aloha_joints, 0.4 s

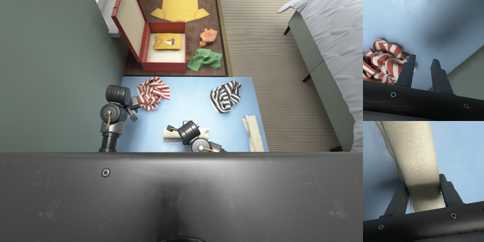R joints 11 8 -68 96 33 -85 125, 375 -30 855, 30 0 -95, 95 -1 30, 51. L joints 5 3 -4 104 -5 -100 28, 473 257 923, 17 6 -98, -33 94 0, 28. Torso joints 946. Base. Head 0 66. Camera 110 0 1618, 41 0 -91, 0 -100 0
[0.096, 0.051, -0.078, 1.810, -0.080, -1.739, 0.497, 0.26, 0.196, 0.148, -1.185, 1.672, 0.583, -1.478, 2.184, 0.46, 0.946, 0.000, 0.000, 0.000, -0.002, 1.153]

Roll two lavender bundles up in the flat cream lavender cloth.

[0.096, 0.051, -0.078, 1.812, -0.080, -1.741, 0.497, 0.26, 0.362, 0.316, -1.489, 1.760, 0.700, -1.395, 2.376, 0.45, 0.945, 0.000, 0.000, 0.000, -0.002, 1.153]
